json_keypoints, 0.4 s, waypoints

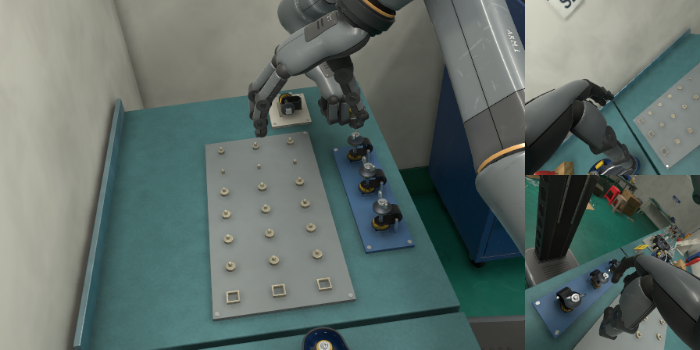R 430 -205 129, 0 0 -100, -47 88 0, 27, tips 17 16 108, 27 77 109, 6 43 75, -13 40 67. L 497 92 369, 0 0 -100, -100 0 0, 96, tips 17 13 122, 29 -106 123, 6 -107 125, -18 -107 121. Camera 516 642 753, 7 -75 -66, -100 -1 -8
{"right": {"points": [429.7, -205.2, 249.2, 440.7, -225.6, 129.1, 418.7, -183.9, 129.3], "thumb": [16.7, 16.4, 107.8], "index": [26.7, 76.7, 109.1], "middle": [5.6, 43.4, 74.6], "ring": [-13.1, 40.0, 66.6]}, "left": {"points": [497.6, 91.6, 488.5, 439.5, 91.6, 368.6, 555.5, 91.7, 368.5], "thumb": [17.0, 12.7, 122.0], "index": [29.1, -106.0, 123.5], "middle": [5.6, -106.9, 124.6], "ring": [-18.0, -107.0, 121.0]}}

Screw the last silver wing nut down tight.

{"right": {"points": [463.3, -180.7, 272.0, 464.7, -203.0, 151.8, 463.1, -156.0, 152.2], "thumb": [16.8, 15.8, 108.7], "index": [27.1, 76.9, 109.1], "middle": [5.6, 43.4, 74.7], "ring": [-13.2, 40.0, 66.7]}, "left": {"points": [497.1, 91.6, 488.8, 439.1, 91.5, 368.8, 555.1, 91.6, 368.8]}}
